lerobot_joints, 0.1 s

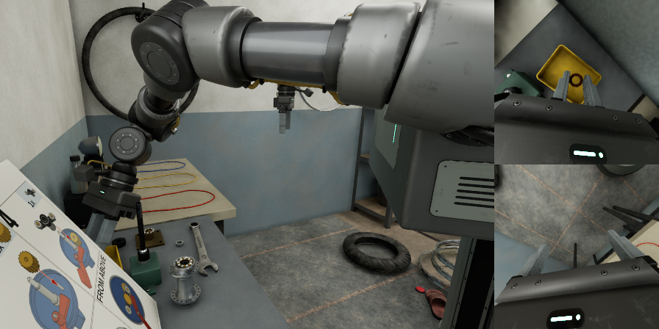R joints -19 125 14 117 -67 26 133, 396 -495 1008, 0 0 -100, 0 100 0, 110. L joints 102 -9 -141 60 -73 17 49, 647 186 852, 14 48 -87, 96 -28 0, 26. Torso joints 667. Camera 231 547 1146, 28 -92 -26, -96 -29 1
{"right_j1.pos": -18.6, "right_j2.pos": 125.2, "right_j3.pos": 14.2, "right_j4.pos": 117.0, "right_j5.pos": -66.9, "right_j6.pos": 25.7, "right_j7.pos": 132.6, "right_grip.pos": 100, "left_j1.pos": 102.1, "left_j2.pos": -9.0, "left_j3.pos": -141.2, "left_j4.pos": 60.3, "left_j5.pos": -72.9, "left_j6.pos": 17.2, "left_j7.pos": 49.5, "left_grip.pos": 23, "t1.pos": 666.6}

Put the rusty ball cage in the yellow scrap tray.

{"right_j1.pos": -18.6, "right_j2.pos": 125.3, "right_j3.pos": 14.3, "right_j4.pos": 117.0, "right_j5.pos": -66.9, "right_j6.pos": 25.7, "right_j7.pos": 132.6, "right_grip.pos": 100, "left_j1.pos": 100.4, "left_j2.pos": -9.2, "left_j3.pos": -141.7, "left_j4.pos": 59.1, "left_j5.pos": -72.2, "left_j6.pos": 16.6, "left_j7.pos": 49.4, "left_grip.pos": 21, "t1.pos": 666.5}
